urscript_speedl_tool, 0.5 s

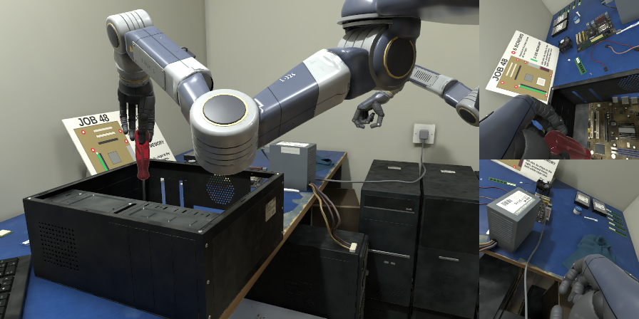R 458 224 1350, -4 97 -22, -85 9 53, 7, tips 17 31 106, 18 63 108, 6 44 74, -10 40 66, -21 39 59. L -209 144 816, -6 100 -4, 16 -3 -99, 22, tips 10 -30 123, 23 -64 124, 4 -70 126, -13 -60 121, -28 -65 109. Base. Camera 411, 0 24 97, 100 2 0

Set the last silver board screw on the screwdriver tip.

speedl(in_tool([-0.067, 0.045, 0.004, -0.09, -0.51, -0.02]), a=5) # right
rq_move(235) # right
set_thumb([0.000, 0.000, 0.000]) # right
set_index([0.000, 0.000, 0.000]) # right
set_middle([0.000, 0.000, 0.000]) # right
set_ring([0.000, 0.000, 0.000]) # right
set_little([0.000, 0.000, 0.000]) # right
speedl(in_tool([0.017, 0.024, -0.115, 0.10, -0.02, -1.37]), a=5) # left
rq_move(237) # left
set_thumb([0.000, 0.002, 0.000]) # left
set_index([0.000, 0.000, 0.000]) # left
set_middle([0.000, 0.000, 0.000]) # left
set_ring([0.001, -0.002, 0.000]) # left
set_little([0.000, 0.000, 0.000]) # left
set_base([0.000, 0.000, 0.000])
